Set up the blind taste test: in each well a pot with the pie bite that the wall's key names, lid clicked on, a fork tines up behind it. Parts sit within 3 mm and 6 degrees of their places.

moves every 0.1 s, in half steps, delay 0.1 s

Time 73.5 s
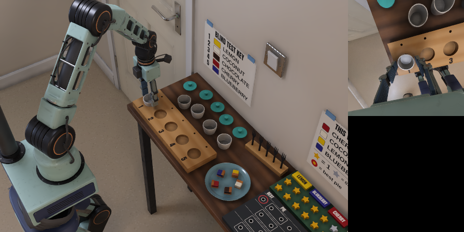C547 R471813566500600500554500416060e441681511

R535458502500510500500
R571476505500520500500
R592500506499528502500
R599516504500530500500
R594526505500528500500
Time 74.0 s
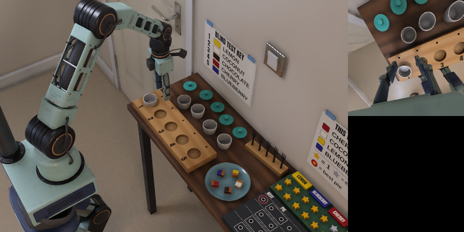C547 R490809567500600499538500407060e447685512

R586528504501526498500
R565526503503518499500
R542520503503512499500
R519510501501506498500
hold
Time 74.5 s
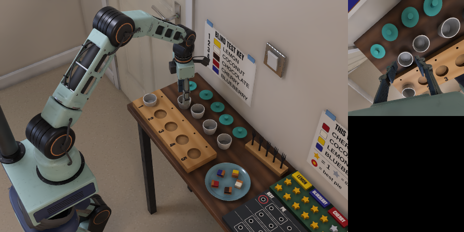C547 R505815567499600500523500403060e456693515

hold
hold
hold
R499508502
R499516504
R499522502
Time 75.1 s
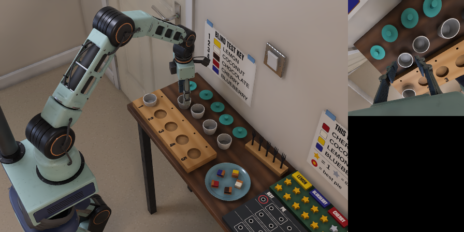C547 R505816567500600500523500403060e456694516

R500522500
R500518500
R502512501
hold
R500500500
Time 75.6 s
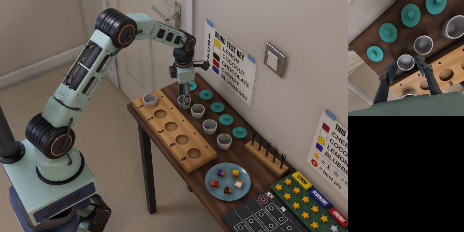C547 R505820568500600500523500403060e457696517

hold
hold
R500500500500500500489
hold
hold
hold
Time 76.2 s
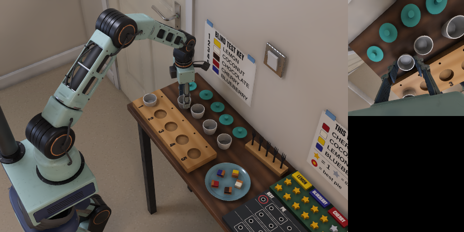C547 R505820568500600500523500403052e457696517

R500496500
R498478499500500500497
R495456496
R478438483500496500500
R459434468500490500500
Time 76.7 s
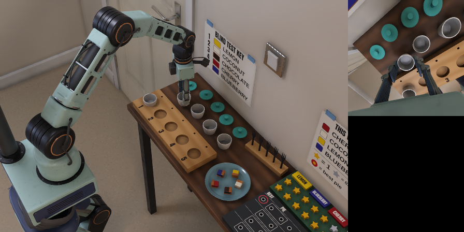C547 R503812566500600500524500403052e454690514

R439450452500486500500
R430474442499484502500
R429502444499484502500
R435520450497486501500
R456528464497490501500
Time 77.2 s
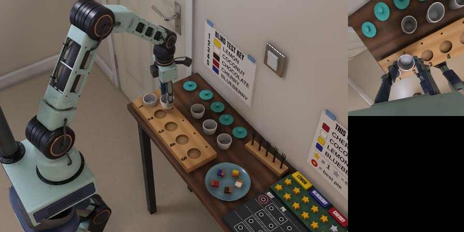C547 R485807552500600500537500407052e443677503

R475526480
R490516492
hold
hold
hold
hold
